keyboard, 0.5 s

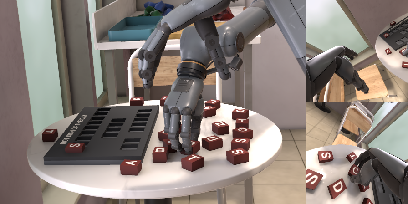R 53 387 1008, -1 100 -1, -48 -1 -88, 33, tips 17 20 123, 26 69 125, 6 70 125, -13 40 66. L 41 184 773, 0 100 0, 100 0 0, 96, tips 17 13 122, 29 -106 123, 6 -107 125, -18 -107 121. Base. Camera 419, -2 28 96, 100 6 0

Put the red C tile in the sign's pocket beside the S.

R> a88 r32 w21 e25 x17 thumb 1 8 -2 index 0 -4 -2 middle 0 -3 -1 ring 0 0 -5
